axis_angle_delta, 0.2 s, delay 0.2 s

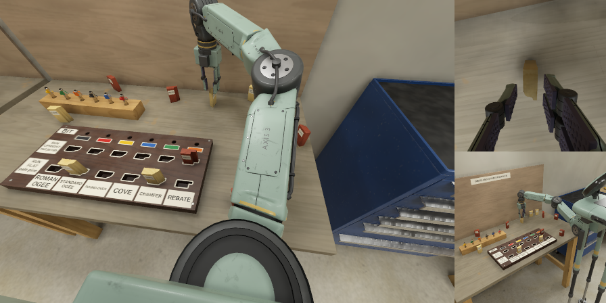R 854 173 93, 1 0 -100, -17 -99 0, 33. Base. Head 9 52. Camera 230 11 470, 62 9 -78, 15 -99 0

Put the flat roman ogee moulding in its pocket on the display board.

position: 0.1 0.0 -3.2; rotation: 0.92 0.36 0.15 0.1
base: 0.0 0.0 0.0
